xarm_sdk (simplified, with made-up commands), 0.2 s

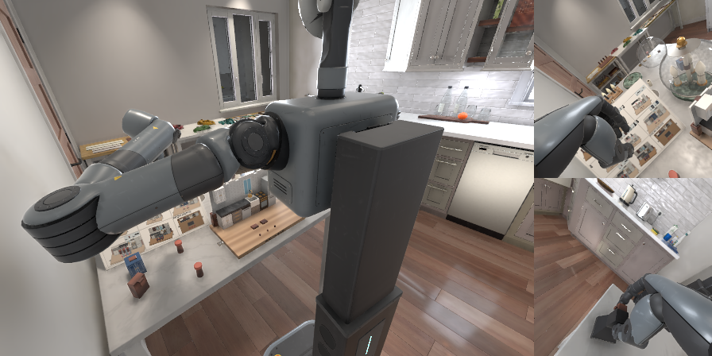R 425 -377 918, 1 0 -100, -97 -25 -1, 13, tips 15 25 123, 25 66 124, 6 44 68, -13 41 60. L 458 379 1204, 1 1 -100, -100 0 -1, 18, tips 17 -30 123, 25 -64 125, 6 -64 124, -13 -40 67. Base. Camera -347 388 1524, 79 -42 -45, -49 -87 -5
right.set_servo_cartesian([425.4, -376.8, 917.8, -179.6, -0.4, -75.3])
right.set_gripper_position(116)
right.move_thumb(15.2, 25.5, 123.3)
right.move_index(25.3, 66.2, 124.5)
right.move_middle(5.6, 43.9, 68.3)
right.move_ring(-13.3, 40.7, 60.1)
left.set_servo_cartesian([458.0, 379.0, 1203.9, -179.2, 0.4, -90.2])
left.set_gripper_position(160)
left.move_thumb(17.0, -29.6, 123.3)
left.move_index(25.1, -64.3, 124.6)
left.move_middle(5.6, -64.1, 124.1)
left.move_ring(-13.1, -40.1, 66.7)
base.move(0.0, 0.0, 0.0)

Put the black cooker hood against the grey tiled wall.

right.set_servo_cartesian([425.0, -377.6, 923.7, -179.6, -0.4, -75.3])
right.set_gripper_position(0)
right.move_thumb(18.3, 40.7, 119.6)
right.move_index(24.3, 51.6, 119.7)
right.move_middle(5.6, 43.9, 65.3)
right.move_ring(-13.3, 41.7, 57.1)
left.set_servo_cartesian([458.0, 379.2, 1203.8, -179.2, 0.4, -90.2])
left.set_gripper_position(163)
left.move_thumb(17.1, -29.7, 123.3)
left.move_index(25.5, -65.1, 124.0)
left.move_middle(5.6, -64.1, 124.2)
left.move_ring(-13.2, -40.0, 66.2)
